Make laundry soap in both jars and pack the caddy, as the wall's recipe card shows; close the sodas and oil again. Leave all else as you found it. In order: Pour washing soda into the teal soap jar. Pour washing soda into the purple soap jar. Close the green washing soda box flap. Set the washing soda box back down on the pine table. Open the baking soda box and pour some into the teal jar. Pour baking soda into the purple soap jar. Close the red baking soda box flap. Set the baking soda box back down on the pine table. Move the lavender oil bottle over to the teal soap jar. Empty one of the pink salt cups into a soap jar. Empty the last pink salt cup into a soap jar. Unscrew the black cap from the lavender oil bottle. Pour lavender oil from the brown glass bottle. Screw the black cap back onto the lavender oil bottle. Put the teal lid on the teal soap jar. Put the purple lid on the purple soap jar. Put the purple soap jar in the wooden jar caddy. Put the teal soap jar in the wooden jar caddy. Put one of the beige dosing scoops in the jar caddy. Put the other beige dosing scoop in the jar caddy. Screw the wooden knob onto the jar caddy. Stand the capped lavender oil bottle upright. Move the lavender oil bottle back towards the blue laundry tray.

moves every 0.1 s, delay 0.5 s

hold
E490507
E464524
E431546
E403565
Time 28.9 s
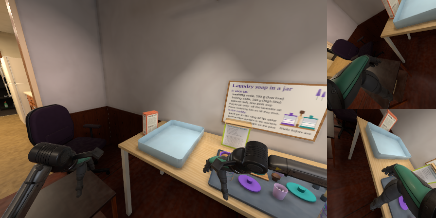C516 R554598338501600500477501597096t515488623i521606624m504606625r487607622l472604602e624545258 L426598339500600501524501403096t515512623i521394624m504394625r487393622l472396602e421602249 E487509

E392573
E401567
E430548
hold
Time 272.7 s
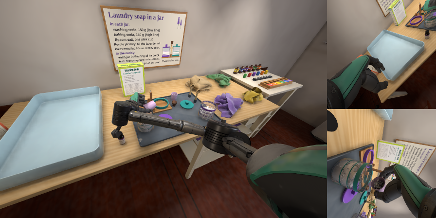C540 R484590361570544556438499578037t516519625i524572625m507571625r490543556l478542551e548575309 L377552268500600500515500401033t515477624i524430625m507430626r490460566l479461560e384563186 E476533

R499501499503500496500 L501500500
R500500499
hold
R501500500500500500500
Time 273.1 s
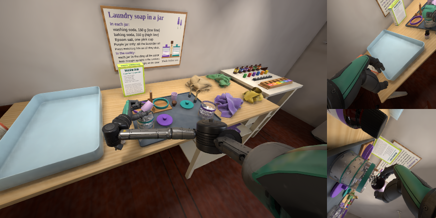C540 R482591360578508562438500578037t516519625i524572625m507571625r490543556l478542551e541574308 L377552268500600500515500401033t515477624i524430625m507430626r490460566l479461560e384563186 E476533

hold
hold
hold
hold
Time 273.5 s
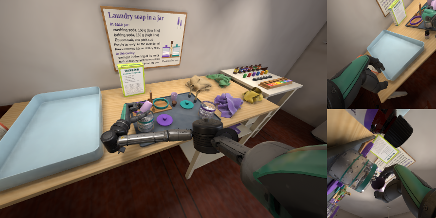C540 R481591359578500562438500578037t516519625i524572625m507571625r490543556l478542551e540574308 L377552268500600500515500401033t515477624i524430625m507430626r490460566l479461560e384563186 E476533

hold
hold
hold
R501499501497500504500
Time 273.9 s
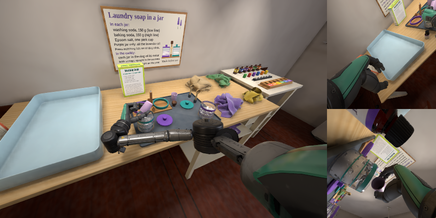C540 R481591359578500562438500578037t516519625i524572625m507571625r490543556l478542551e541574308 L377552268500600500515500401033t515477624i524430625m507430626r490460566l479461560e384563186 E476533

R502497502493500509500
R504495503488500515500
R506494504483500521500
R508494505480500524500
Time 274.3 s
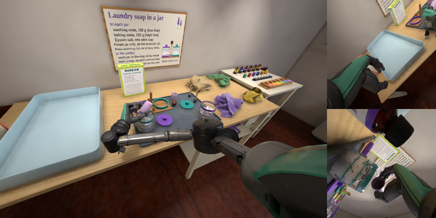C540 R482591359578500562438500578037t516519625i524572625m507571625r490543556l478542551e541574308 L377552268500600500515500401033t515477624i524430625m507430626r490460566l479461560e384563186 E476533

R509493506480500525500e522500501
R509493507480500526500
R509493508480500526500
R509494507479500526500
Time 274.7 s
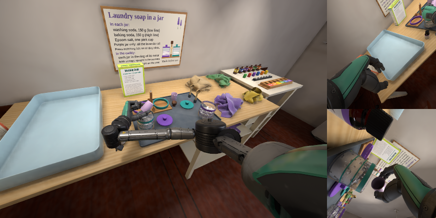C540 R483591360577521561438500578037t516519625i524572625m507571625r490543556l478542551e545575309 L377552268500600500515500401033t515477624i524430625m507430626r490460566l479461560e384563186 E476533

R509494507479500526500
R510494507479500526500
R510495507479500526500
R509495508480500526500e516505494
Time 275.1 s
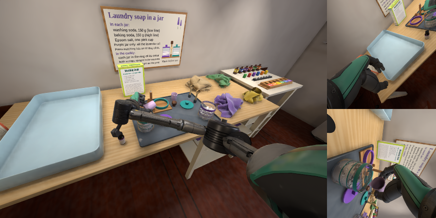C540 R486590362559565547438500578037t516519625i524572625m507571625r490543556l478542551e555576308 L377552268500600500515500401033t515477624i524430625m507430626r490460566l479461560e384563186 E476533

R508496507480500526500
R508497506479500526500
R507498505479500526500
R506499504480501525500
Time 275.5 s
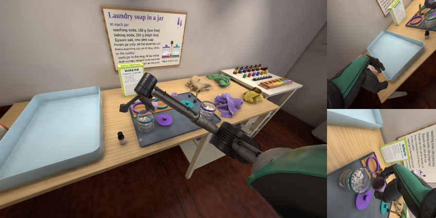C540 R488588365527594522438500578037t516519625i524572625m507571625r490543556l478542551e562578306 L377552268500600500515500401033t515477624i524430625m507430626r490460566l479461560e384563186 E476533

R508499504482503524500
R515500506487509521500
R523501508492516516500
R531501509496523511500
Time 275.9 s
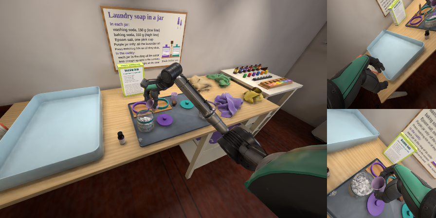C540 R490587366489599491438500579037t516519625i524572625m507571625r490543556l478542551e566581302 L377552268500600500515500401033t515477624i524430625m507430626r490460566l479461560e384563186 E476533

R537501509498529508500
R538500510499531507500
R538500510500531506500
R537502510500530506500
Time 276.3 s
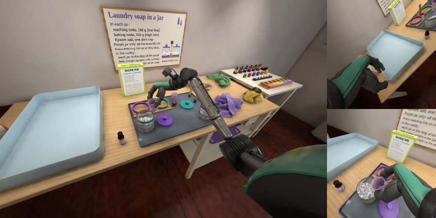C540 R494586368455585473446498584037t516519625i524572625m507571625r490543556l478542551e570587296 L377552268500600500515500401033t515477624i524430625m507430626r490460566l479461560e384563186 E476533

R536504510500530506500
R535512510500530506500
R534521510499530506500
R530533509499527505500
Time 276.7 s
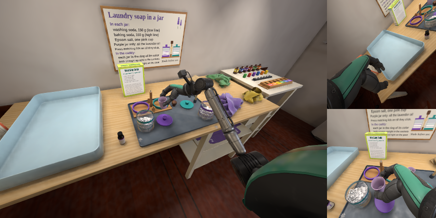C540 R509586373437577495487496599037t516519625i524572625m507571625r490543556l478542551e577593284 L377552268500600500515500401033t515477624i524430625m507430626r490460566l479461560e384563186 E476533

R525542508500524504500
R517543506500517503500
R509538503500509501500
R503528501500504500500
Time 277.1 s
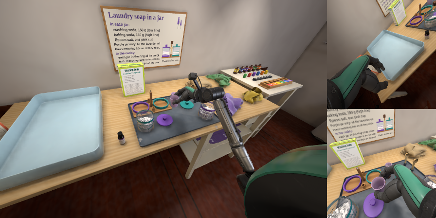C540 R525589378434571524531497595037t516519625i524572625m507571625r490543556l478542551e575600272 L377552268500600500515500401033t515477624i524430625m507430626r490460566l479461560e384563186 E476533

R500520500
R499511500
R499506500
hold
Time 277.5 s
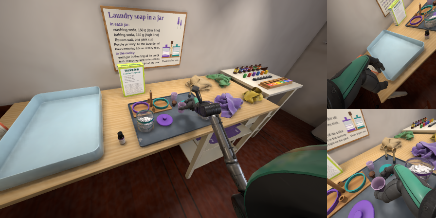C540 R535606382439567543558500581037t516519625i524572625m507571625r490543556l478542551e569605262 L377552268500600500515500401033t515477624i524430625m507430626r490460566l479461560e384563186 E476533

hold
Rt500510498i500495499m500495499
Rt500503500i500498500m500498500
Rt500499500i500501500m500501500
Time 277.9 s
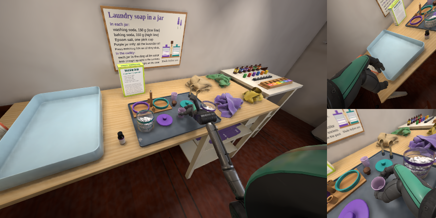C540 R536613382440567545560500580037t516519625i524572625m507571625r490543556l478542551e568606261 L377552268500600500515500401033t515477624i524430625m507430626r490460566l479461560e384563186 E476533

Rt500499500i500501500m500501500
Rt500498500i500502500m500502500
Rt500498500i500503500m500503500
Rt500495500i500506500m500507500r500499501l500499501
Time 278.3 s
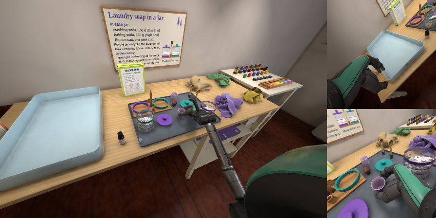C540 R536614382441567545560500580039t516518625i524573626m507571626r490543556l478542551e567606261 L377552268500600500515500401033t515477624i524430625m507430626r490460566l479461560e384563186 E476533

Rt500490500i500511500m500512500r500499502l500500503
Rt499493500r500498506l500499504
Rr500499504l501498506
Rr500499507
Rr500499505l500500502
R501499500r500499503l500500502
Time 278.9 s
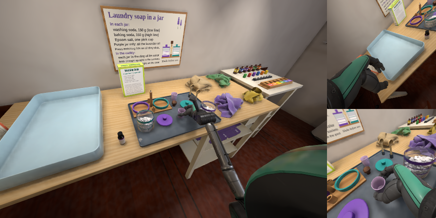C540 R536614382441567545560500580053t516512625i524580626m507580626r490542557l478542552e567606261 L377552268500600500515500401033t515477624i524430625m507430626r490460566l479461560e384563186 E476533

R503496498r500500501
R506491496r500500501
R510483493l501499501
R513476491
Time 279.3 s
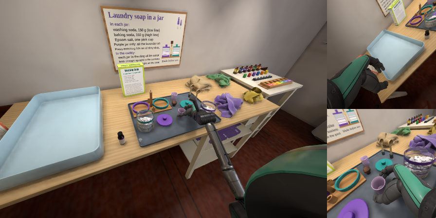C540 R536614382441567545560500580062t515508625i524585626m507585625r490540565l478540558e567606261 L377552268500600500515500401033t515477624i524430625m507430626r490460566l479461560e384563186 E476533

R512470495
R509467504
R503467518
R497470530
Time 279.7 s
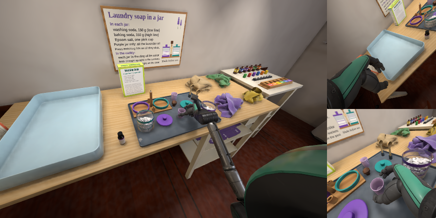C540 R538610381441567545560500580062t515508625i524585626m507585625r490540566l478539559e569605260 L377552268500600500515500401033t515477624i524430625m507430626r490460566l479461560e384563186 E476533

R493479541
R492488548
R491496552500500500500
R491503552
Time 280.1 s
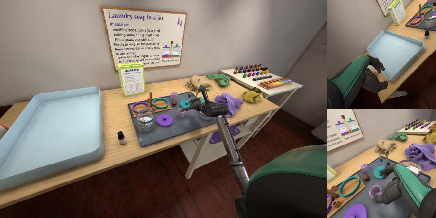C540 R542596383440567545560500580062t515508625i524585626m507585625r490540566l479539560e572603266 L377552268500600500515500401033t515477624i524430625m507430626r490460566l479461560e384563186 E476533

R492512547500500500500
R493519541
R494519529
R496515517
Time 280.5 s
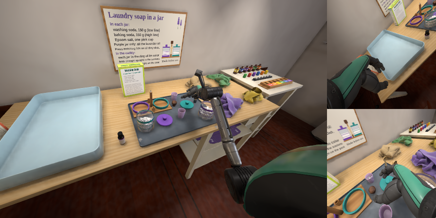C540 R539590403440567544560500580062t515508625i524585626m507585625r490540566l479539560e567596285 L377552268500600500515500401033t515477624i524430625m507430626r490460566l479461560e384563186 E476533

R498508507
hold
R500501500
hold
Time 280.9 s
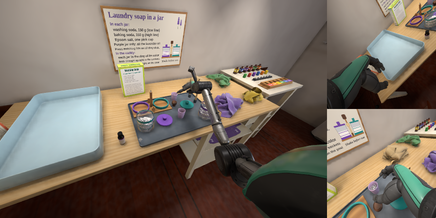C540 R536596420440567543559501581062t515508625i524585626m507585625r490540566l479539560e561588297 L377552268500600500515500401033t515477624i524430625m507430626r490460566l479461560e384563186 E476533

hold
R497506502
R493513505
R488521508
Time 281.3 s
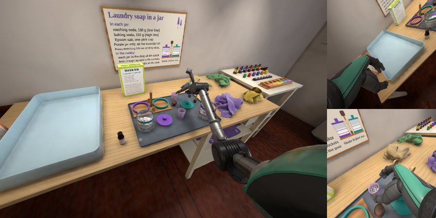C540 R536599422440567544560500580062t515508625i524585626m507585625r490540566l479539560e560587298 L377552268500600500515500401033t515477624i524430625m507430626r490460566l479461560e384563186 E476533

R486525511
R487524510501500499500
R490519507
R493512504
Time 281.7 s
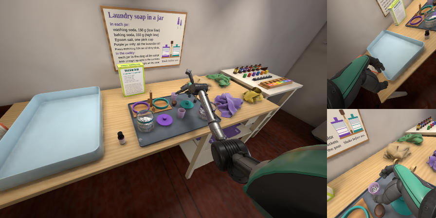C540 R534601423440567544560501580062t515508625i524585626m507585625r490540566l479539560e559587299 L377552268500600500515500401033t515477624i524430625m507430626r490460566l479461560e384563186 E476533

R496505503
R499502501
R500501500
hold
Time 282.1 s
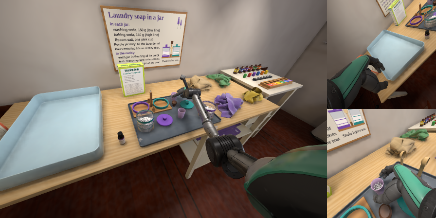C540 R529612427441567544559500580062t515508625i524585626m507585625r490540566l479539560e554584301 L377552268500600500515500401033t515477624i524430625m507430626r490460566l479461560e384563186 E476533

hold
Rt500504500i500496500m500495500
hold
Rt500504500i500496500m500495500
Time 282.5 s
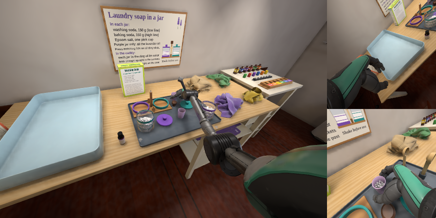C540 R528613428441567545560499580062t515508625i524585626m507585625r490540566l479539560e553583302 L377552268500600500515500401033t515477624i524430625m507430626r490460566l479461560e384563186 E476533

Rt500504500i500495500m500495500
Rt500504500i500495500m500495500
Rt500504500i500495500m500495500
Rt500504500i500494500m500495500
Rt500504500i500494500m500494500
Rt500505500i500494500m500494500
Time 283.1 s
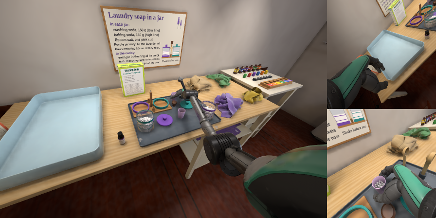C540 R528613428441567545560499580053t515512625i524581626m507580626r490540566l479539560e553583302 L377552268500600500515500401033t515477624i524430625m507430626r490460566l479461560e384563186 E476533

Rt500500499i500497500m500494500
Rt500504499i499498499m499499499
Rt500510499i499497499m499498499r500500498l500500498
Rt501515498i499495499m500497498r500500497
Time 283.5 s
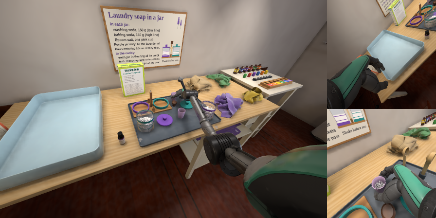C540 R528613428441567544560499580041t515517625i524574626m507573626r490540566l479539560e553583302 L377552268500600500515500401033t515477624i524430625m507430626r490460566l479461560e384563186 E476533

Rt501513498m500495498r500500497l501500497
Rt501512498i499493499m500493498r500500497
Rr500500497l501501497
Rr500500497
